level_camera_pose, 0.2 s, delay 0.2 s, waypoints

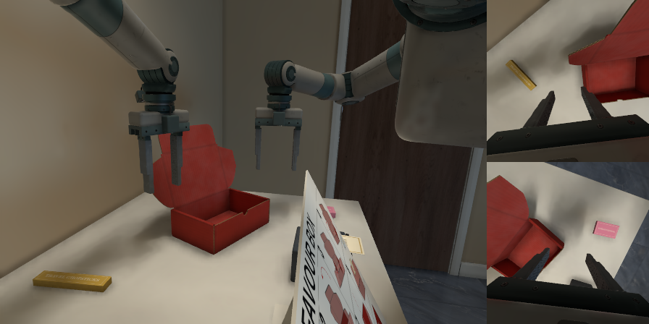R 100 215 872, 0 100 0, 100 0 -6, 92. L -181 214 676, 0 100 0, 61 0 79, 66. Base. Camera 393, 0 23 97, 100 -2 0
R525554468500600500600500494092 L455554419500600500561500579066 B500500500

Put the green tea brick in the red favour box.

L455554419500600501561499579066 B501496507
